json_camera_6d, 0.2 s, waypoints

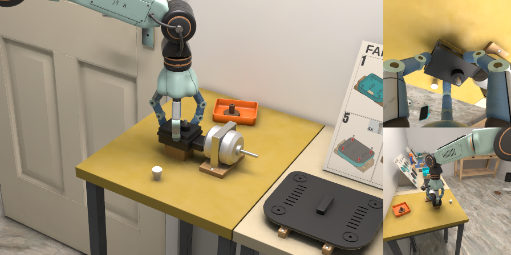R -32 -3 1443, -1 86 50, 85 27 -45, 62, tips 0 -38 146, 35 19 146, -34 19 146. Camera 1650, 3 -86 -50
{"arm": {"position": [-0.032, -0.003, 1.443], "rotation": [0.528, -0.423, 0.737, 0.849, 0.274, -0.451], "gripper": 0.062, "thumb": [0.000, -0.038, 0.146], "index": [0.035, 0.019, 0.146], "middle": [-0.034, 0.019, 0.146]}}

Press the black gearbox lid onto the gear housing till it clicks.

{"arm": {"position": [-0.031, 0.004, 1.447], "rotation": [0.527, -0.422, 0.737, 0.850, 0.276, -0.449], "gripper": 0.047, "thumb": [0.000, -0.027, 0.144], "index": [0.018, 0.011, 0.141], "middle": [-0.018, 0.011, 0.141]}}
